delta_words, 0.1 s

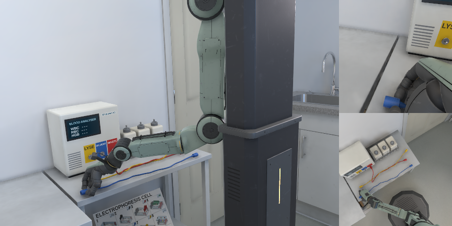R -365 546 1108, -41 87 -26, -53 0 85, 3, tips 22 39 128, 25 70 129, 8 53 87, -13 49 78. Base. Camera 550, -1 21 98, 100 5 0

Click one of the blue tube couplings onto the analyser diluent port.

R right 3 up 38 away 5 cw 9 close 3t503520489i504482489m500500496r500500496 B500500500
